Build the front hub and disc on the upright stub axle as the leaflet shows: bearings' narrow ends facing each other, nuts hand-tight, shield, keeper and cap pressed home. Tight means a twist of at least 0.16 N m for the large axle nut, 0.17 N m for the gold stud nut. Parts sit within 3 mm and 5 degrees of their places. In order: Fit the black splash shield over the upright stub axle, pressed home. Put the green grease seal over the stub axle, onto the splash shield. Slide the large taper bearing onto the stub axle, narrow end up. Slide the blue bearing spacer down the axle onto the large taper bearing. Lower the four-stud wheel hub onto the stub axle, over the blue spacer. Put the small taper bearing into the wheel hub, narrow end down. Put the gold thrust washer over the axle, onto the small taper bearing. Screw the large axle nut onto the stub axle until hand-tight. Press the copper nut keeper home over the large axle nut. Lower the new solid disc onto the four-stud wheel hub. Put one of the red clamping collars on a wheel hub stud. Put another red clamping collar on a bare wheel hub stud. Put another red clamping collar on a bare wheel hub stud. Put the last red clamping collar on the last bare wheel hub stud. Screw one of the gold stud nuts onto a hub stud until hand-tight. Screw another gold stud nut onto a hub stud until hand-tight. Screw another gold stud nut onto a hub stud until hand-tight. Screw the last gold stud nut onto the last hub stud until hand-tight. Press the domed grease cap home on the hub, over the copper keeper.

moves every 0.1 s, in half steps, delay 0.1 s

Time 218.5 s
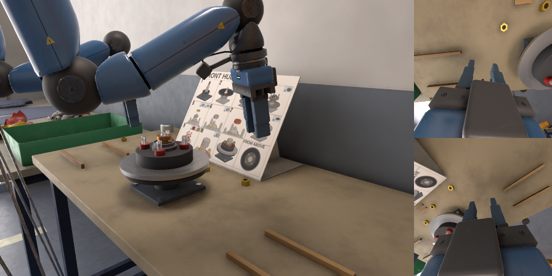C515 R531543405515599504528500404034e451514382 L447556487511599504545499411039e367517459

L459532593500472504500
L462530592498470504500
L462532592498470505500
L463532595498470504500
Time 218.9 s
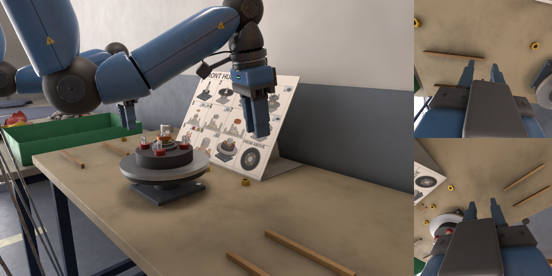C515 R531543405515599504528500404034e451514382 L438563507507600504564499423039e367517462

L461532594498470504500
L461532594498470504500
L461532594498470504500
L463530591497472503500
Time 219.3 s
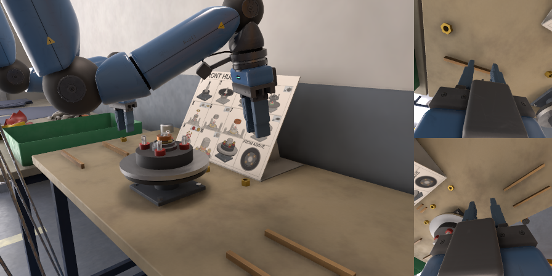C515 R531543405515599504528500404034e451514382 L428571531502600503582499442039e372515472

L465528585497474503500
L469526576499476502500
L476518559499484502500
L482512540499492502500
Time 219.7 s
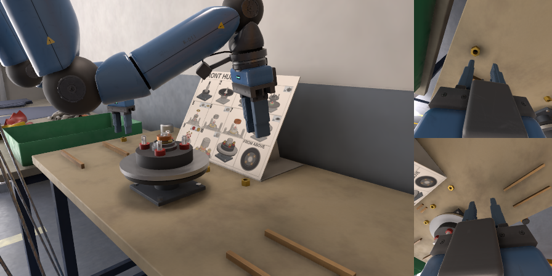C515 R531543406515599504528500404034e451514382 L421577548500600500591500459039e376511483

L491506520
hold
hold
hold
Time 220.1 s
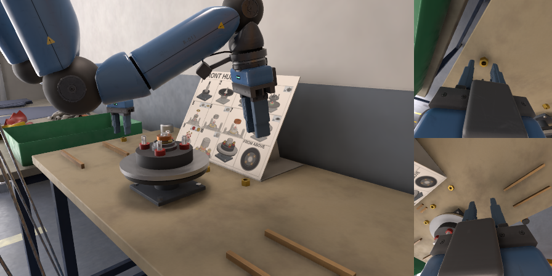C515 R531543406515599504528500404034e451514382 L419578552500600500592500461039e376511485

hold
hold
L503518499
L503534499
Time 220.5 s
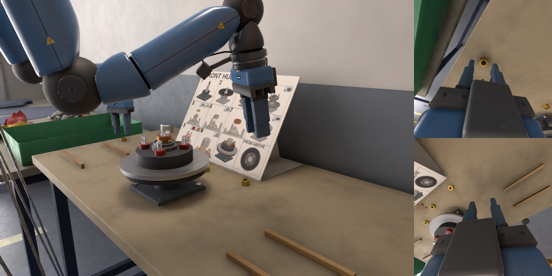C515 R531543405515599504528500404034e451514382 L419580552500600500592500460039e377511485

L501534498500502500500
L501526498
L501514498
hold
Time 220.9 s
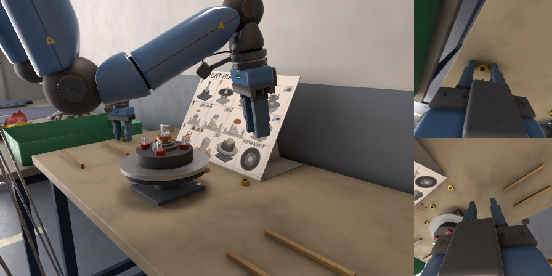C515 R531543405515599504528500404034e451514382 L420586552500600500591500460039e377510486

hold
L500500500501500498461
hold
L498500499500500500500
hold
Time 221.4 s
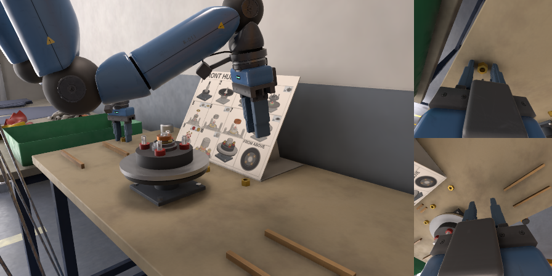C515 R531543405515599504528500404034e451514382 L420586552501600500591500460031e377510486

hold
hold
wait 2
L502476496500498500500
L506452487500494500500
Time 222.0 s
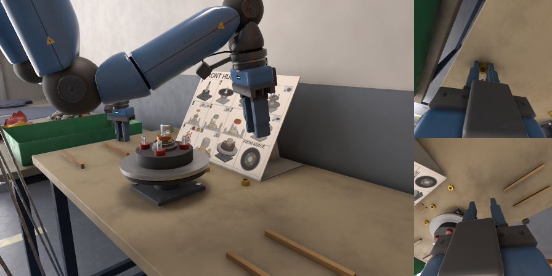C515 R531543405515599504528500404034e451514382 L419585552500600500592500460020e377511485

L516450459500486500500
L529458428500476500500
L535466410499470502500
L536468407499468502500
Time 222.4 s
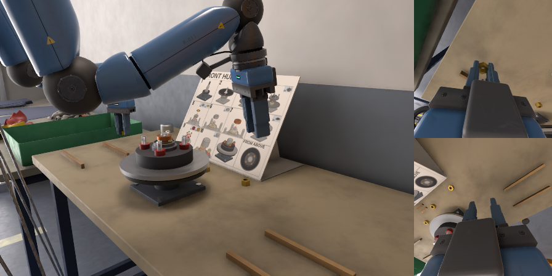C515 R531543406515599504528499404034e451514382 L423576543500600501595500470020e375513479

L536470407498468499500
L538472408498470499500
L538472408498470499500
L536470407498468499500
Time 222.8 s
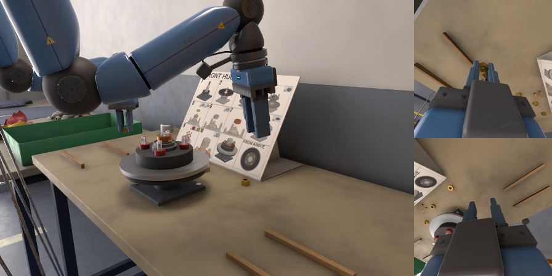C515 R531543405515599504528500404034e451514382 L431569523500600501600500493020e372515469

L537470405498468499500
L539470406500470500500
L537472405500470500500
L536470407498468499500
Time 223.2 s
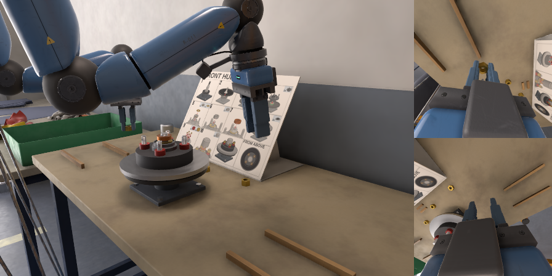C515 R531543405515599504528500404034e451514382 L439563502500600501599500517020e370516463

L538470408498468499500
L538470408498470499500
L538470408498470499500
L539470406498468499500
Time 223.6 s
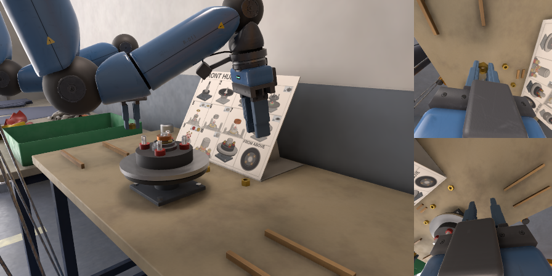C515 R531543405515599504528500404034e451514382 L448556479500600501591500542020e374516460

L541470407500468500500
L542470409500470500500
L545476408498470499500
L544482410498470499500
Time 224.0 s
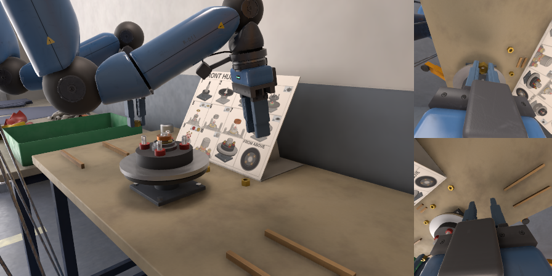C515 R531543405515599504528500404034e451514382 L457549459500600501579499562020e382514456

L535490415498472499500
L523496423498476499500
L515500441500484500500
L512502462
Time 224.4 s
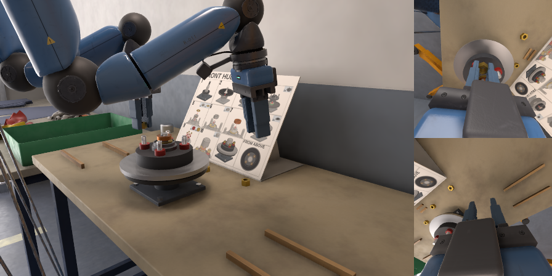C515 R531543405515599504528500404034e451514382 L464548441500600501565500576020e389512452

L509502480498498499500
hold
hold
hold
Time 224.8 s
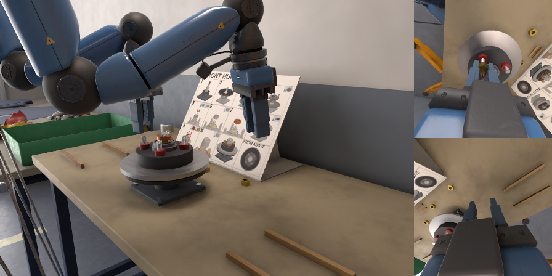C515 R531543405515599504528500404034e451514382 L466548438500600500563500577020e390511451

hold
hold
L498502499
L498506499
L500510500
